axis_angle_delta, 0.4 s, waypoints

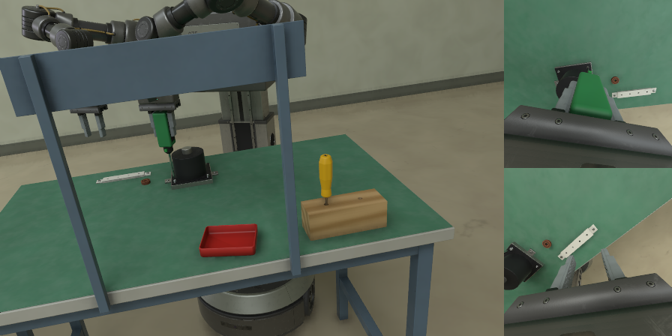R 424 -322 173, 0 0 -100, 0 -100 0, 48. L 443 -49 187, 0 -1 -100, 12 -99 1, 42. Base. Camera 1487 617 575, -85 -33 -41, -31 94 -10

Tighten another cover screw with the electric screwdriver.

right position: 0.0 -0.1 -0.1; rotation: 0.90 -0.42 0.13 0.7
left position: 0.0 0.0 -1.4; rotation: 0.98 0.18 -0.06 0.5; gripper: 3.0
base: 0.1 0.0 -0.1
